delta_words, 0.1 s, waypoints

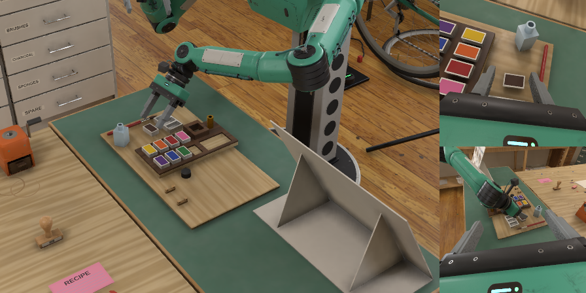R -209 901 1882, 24 31 -92, -93 -19 -31, 110. L -191 1114 1615, -52 70 -48, -68 0 74, 60. Camera 1975, 0 60 80, 100 0 0

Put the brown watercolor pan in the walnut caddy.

R right 0 L left 5 down 3 away 6 tipaway 0
